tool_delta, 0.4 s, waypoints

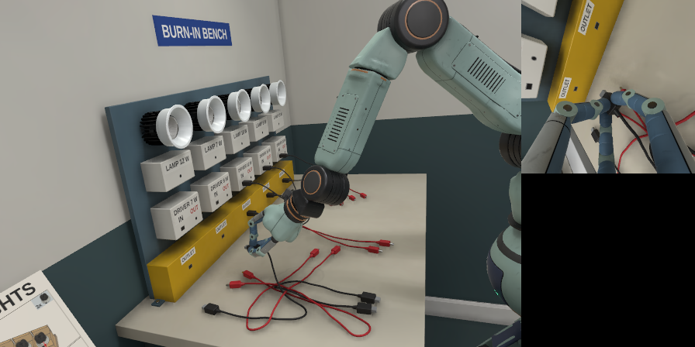R -66 407 830, -66 64 39, 53 77 -36, 8, tips 0 -5 142, 15 4 145, -14 4 146. Base. Camera 1298, -3 27 96, 99 13 0

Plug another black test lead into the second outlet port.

R573471562501490491505t500514491i469487479m530487478
